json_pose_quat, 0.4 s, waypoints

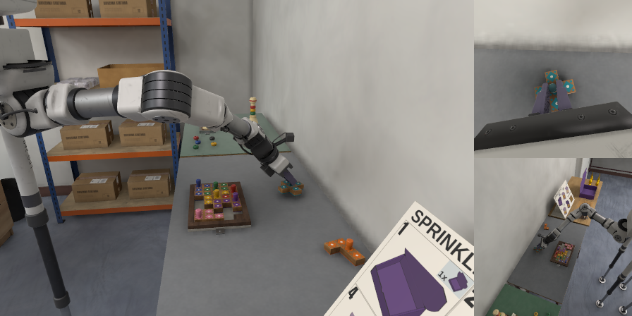R 918 115 55, 62 15 -77, 25 -97 1, 15. Base. Camera 593 -802 507, 15 92 -36, 99 -16 -1
{"arm": {"position": [0.918, 0.115, 0.055], "rotation": [0.039, -0.932, -0.120, -0.340], "gripper": 0.015}, "base": [0.000, 0.000, 0.000]}

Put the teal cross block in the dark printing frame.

{"arm": {"position": [0.914, 0.115, 0.093], "gripper": 0.000}}
